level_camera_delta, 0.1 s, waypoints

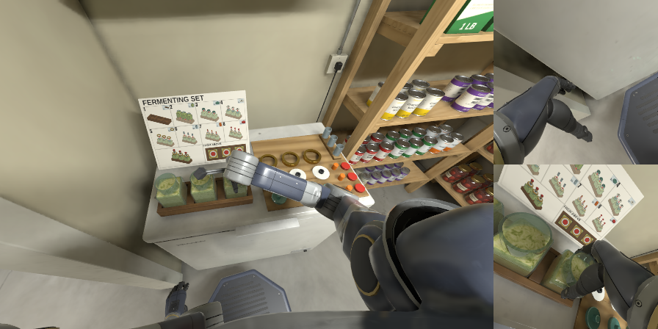R -45 523 349, 1 100 0, -16 0 99, 82, tips 16 0 126, 21 99 126, 4 94 126, -13 95 122, -28 97 106. L -263 963 0, 0 100 0, 24 0 -97, 96, tips 15 12 123, 21 -106 124, 4 -106 125, -13 -107 122, -28 -104 102. Base. Head -14 52. Camera 1483, 0 79 62, 100 0 0

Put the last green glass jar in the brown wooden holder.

R501502500500500500486t501510501i500495501m500498500r500499500l500500500 L500500500500499500500 B500500500 E505496
